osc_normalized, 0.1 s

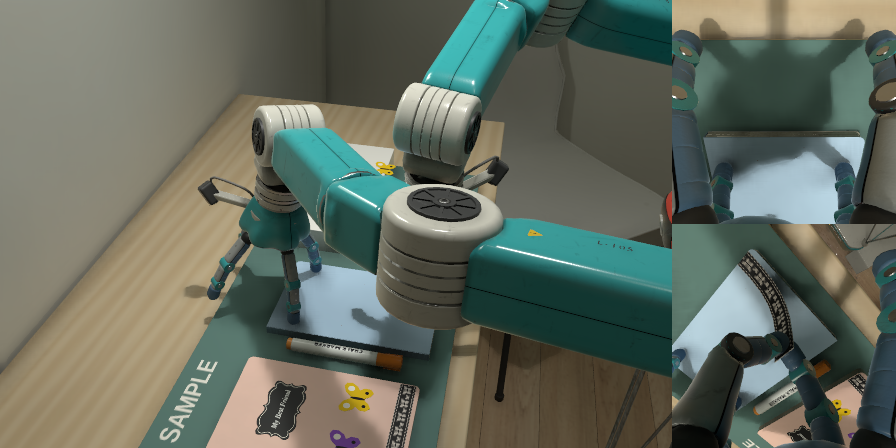R 407 60 104, 2 -22 -97, -8 97 -22, 0, tips 0 -4 122, 76 0 121, 0 4 122, -76 0 121. L 613 65 39, 17 1 -98, 75 -65 12, 126, tips 0 73 123, 73 0 123, 0 -73 123, -73 0 123. Camera 297 727 625, 26 -78 -57, -95 -32 0

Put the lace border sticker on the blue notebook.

[-0.002, 0.018, -0.047, 0.036, 0.003, 0.000, 1.00, 0.000, 0.000, 0.000, 0.000, 0.000, 0.000, 0.000, 0.000, 0.000, 0.000, 0.000, 0.000, -0.002, 0.001, -0.006, 0.000, 0.000, 0.000, -1.00, 0.000, 0.000, 0.000, 0.000, 0.000, 0.000, 0.000, 0.000, 0.000, 0.000, 0.000, 0.000]
